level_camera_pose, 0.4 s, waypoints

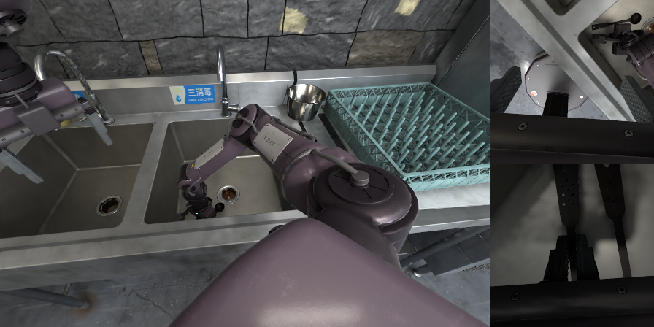R -166 782 358, 3 99 -15, -84 11 54, 8. L -316 259 251, 0 100 0, 63 0 78, 110. Camera 810, 0 74 67, 100 0 0
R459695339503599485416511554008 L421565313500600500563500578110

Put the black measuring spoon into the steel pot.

R460680341501599489420507559000
